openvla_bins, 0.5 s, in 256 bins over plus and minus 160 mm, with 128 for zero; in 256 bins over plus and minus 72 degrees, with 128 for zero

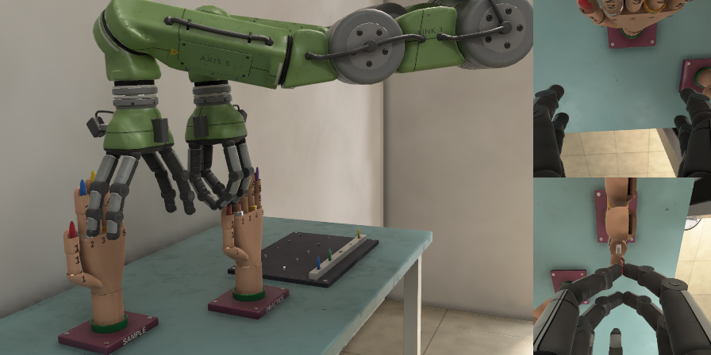R -69 34 919, 9 99 14, 90 -2 -44, 0, tips 19 -6 147, 18 7 147, -18 6 145, -18 -5 146. L -168 53 801, 4 99 17, 54 -16 83, 126, tips 18 74 147, 18 -74 147, -18 -74 147, -18 74 147. Base. Camera 1185, -3 -99 -16

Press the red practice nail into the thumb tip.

128 130 128 128 128 128 0 128 128 128 128 128 128 128 128 128 128 128 128 128 128 128 128 128 128 255 128 128 128 128 128 128 128 128 128 128 128 128 128 128 128
